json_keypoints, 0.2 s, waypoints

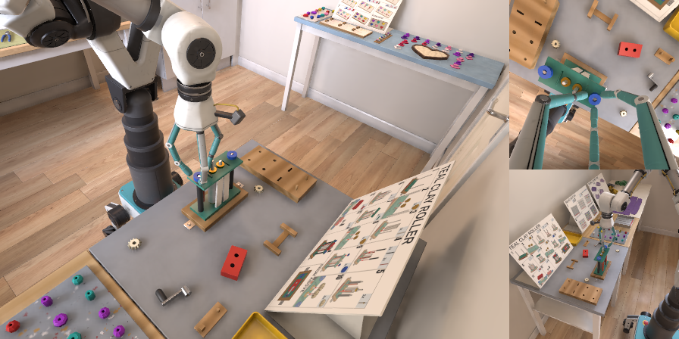R 470 -140 161, 0 0 -100, 0 -100 0, 30, tips 0 -21 199, 19 11 200, -19 11 199. Base. Camera 835 -450 637, -41 60 -69, 76 64 10
{"arm": {"points": [470.4, -140.0, 280.5, 469.7, -114.7, 160.5, 470.0, -165.1, 160.5], "thumb": [0.0, -21.3, 199.4], "index": [19.0, 11.0, 199.7], "middle": [-18.6, 10.9, 199.4]}, "base": [0.0, 0.0, 0.000]}

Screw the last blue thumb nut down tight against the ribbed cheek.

{"arm": {"points": [471.5, -141.0, 283.3, 458.8, -119.0, 163.4, 483.1, -163.1, 163.3], "index": [18.4, 11.3, 199.6], "middle": [-18.7, 10.9, 199.3]}}
